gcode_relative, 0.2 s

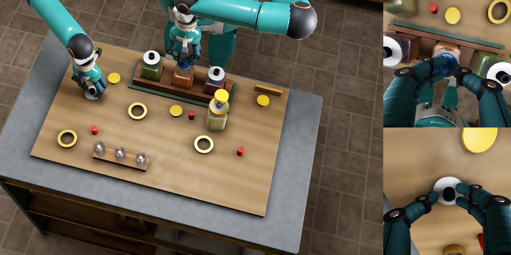R 485 -258 44, 0 0 -100, 13 99 0, 25, tips 0 -21 146, 12 20 147, -12 21 147. L 376 17 174, 14 4 -99, 16 -99 -1, 4, tips 0 11 145, 12 -9 147, -12 -11 146. Base. Camera 1229 186 1479, -44 -6 -90, -25 97 6

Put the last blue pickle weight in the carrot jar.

T1 G91 G1 X0.0 Y0.0 Z0.0 A0.0 B0.0 C0.0 S24.9
T2 G91 G1 X-0.3 Y0.0 Z-7.1 A0.0 B0.0 C0.0 S0.0
